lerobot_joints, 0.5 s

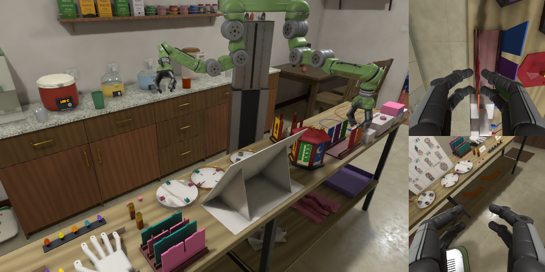R joints 85 -17 77 59 94 -131 87, 291 -610 285, 70 -6 -71, -23 -96 -15, 45, tips 18 -30 147, 18 30 147, -18 30 147, -18 -30 147. L joints 14 30 53 10 38 -114 54, 627 335 163, 0 0 -100, -86 -51 0, 14, tips 18 15 146, 18 -15 146, -18 -14 146, -18 15 146. Torso joints 826. Base. Camera 1694 -589 709, -88 12 -46, 14 99 0
{"right_j1.pos": 85.5, "right_j2.pos": -17.1, "right_j3.pos": 76.9, "right_j4.pos": 58.9, "right_j5.pos": 93.7, "right_j6.pos": -130.9, "right_j7.pos": 86.7, "right_grip.pos": 35, "right_thumb_x.pos": 18.4, "right_thumb_y.pos": -30.4, "right_thumb_z.pos": 146.9, "right_index_x.pos": 18.4, "right_index_y.pos": 30.2, "right_index_z.pos": 146.8, "right_middle_x.pos": -18.4, "right_middle_y.pos": 30.4, "right_middle_z.pos": 146.8, "right_ring_x.pos": -18.4, "right_ring_y.pos": -30.2, "right_ring_z.pos": 146.8, "left_j1.pos": 14.2, "left_j2.pos": 29.7, "left_j3.pos": 53.5, "left_j4.pos": 10.5, "left_j5.pos": 37.6, "left_j6.pos": -114.2, "left_j7.pos": 53.9, "left_grip.pos": 11, "left_thumb_x.pos": 18.1, "left_thumb_y.pos": 14.8, "left_thumb_z.pos": 146.4, "left_index_x.pos": 18.4, "left_index_y.pos": -14.8, "left_index_z.pos": 146.4, "left_middle_x.pos": -18.4, "left_middle_y.pos": -14.4, "left_middle_z.pos": 146.1, "left_ring_x.pos": -18.4, "left_ring_y.pos": 15.1, "left_ring_z.pos": 146.0, "t1.pos": 826.0, "forward.pos": 0.0, "left.pos": 0.0, "turn_left.pos": 0.0}

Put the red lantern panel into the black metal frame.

{"right_j1.pos": 85.4, "right_j2.pos": -17.6, "right_j3.pos": 78.4, "right_j4.pos": 57.8, "right_j5.pos": 93.4, "right_j6.pos": -130.6, "right_j7.pos": 86.4, "right_grip.pos": 36, "right_thumb_x.pos": 18.4, "right_thumb_y.pos": -31.1, "right_thumb_z.pos": 147.1, "right_index_x.pos": 18.4, "right_index_y.pos": 30.5, "right_index_z.pos": 146.9, "right_middle_x.pos": -18.4, "right_middle_y.pos": 30.7, "right_middle_z.pos": 146.9, "right_ring_x.pos": -18.4, "right_ring_y.pos": -30.5, "right_ring_z.pos": 146.9, "left_j1.pos": 13.9, "left_j2.pos": 24.9, "left_j3.pos": 52.4, "left_j4.pos": 15.6, "left_j5.pos": 35.2, "left_j6.pos": -110.5, "left_j7.pos": 52.6, "left_grip.pos": 11, "left_thumb_x.pos": 18.1, "left_thumb_y.pos": 14.9, "left_thumb_z.pos": 146.4, "left_index_x.pos": 18.4, "left_index_y.pos": -14.4, "left_index_z.pos": 146.3, "left_middle_x.pos": -18.4, "left_middle_y.pos": -14.0, "left_middle_z.pos": 146.1, "left_ring_x.pos": -18.4, "left_ring_y.pos": 14.9, "left_ring_z.pos": 145.9, "t1.pos": 823.8, "forward.pos": 0.0, "left.pos": 0.0, "turn_left.pos": 0.0}
